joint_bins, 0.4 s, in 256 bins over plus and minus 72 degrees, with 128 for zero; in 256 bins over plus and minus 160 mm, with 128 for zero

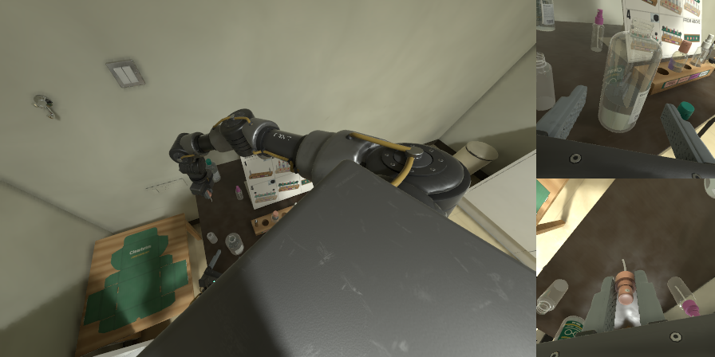R joints 72 6 -105 47 -65 -2 -81, 599 -148 152, 0 0 -100, 56 -83 0, 22. L joints 10 20 -82 76 17 14 -159, 333 -50 79, 46 -86 -22, -88 -47 -1, 83. Torso joints 929. Base. Head -44 54. Camera 102 -51 864, 42 -41 -81, -70 -72 0

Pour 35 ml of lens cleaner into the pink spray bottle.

128 128 128 128 128 128 128 29 130 123 128 122 127 128 129 193 128 128 128 128 128 128
